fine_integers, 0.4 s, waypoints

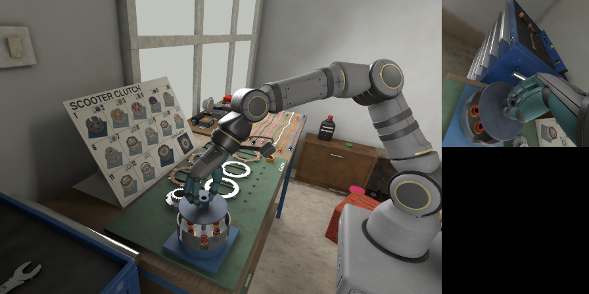R 485 258 950, 1 0 -100, 50 87 0, 16, tips 13 24 104, 20 53 106, 5 52 105. Base. Camera 303 620 1279, 35 -82 -45, -90 -42 7
48466,25778,94998,8097,30296,-26,1644,1278,2372,10439,1988,5307,10582,454,5245,10520,0,0,0

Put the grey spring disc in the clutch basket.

48280,25713,93944,8096,30333,-51,172,1476,4401,9729,1812,4214,10236,446,4279,10115,0,5,-3
